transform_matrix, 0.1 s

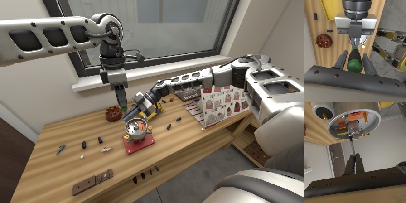R 437 -73 181, -8 90 -43, -100 -8 0, 6. L 437 -75 281, 0 0 -100, -99 11 0, 46. Base. Head -27 38. Camera 117 -39 505, 71 -35 -61, -45 -89 0
right matrix: 0.034 -0.996 -0.077 0.437 -0.425 -0.084 0.901 -0.073 -0.905 0.002 -0.426 0.181; gripper: 0.006
left matrix: -0.111 -0.994 0.001 0.437 -0.994 0.111 0.001 -0.075 -0.001 -0.001 -1.000 0.281; gripper: 0.046
base: 0.000 0.000 0.000
head: -0.465 0.662

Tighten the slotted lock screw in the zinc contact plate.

right matrix: 0.034 -0.996 -0.077 0.437 -0.425 -0.084 0.901 -0.073 -0.904 0.002 -0.426 0.181; gripper: 0.007
left matrix: 0.348 -0.938 -0.001 0.437 -0.938 -0.348 -0.007 -0.075 0.007 0.003 -1.000 0.282
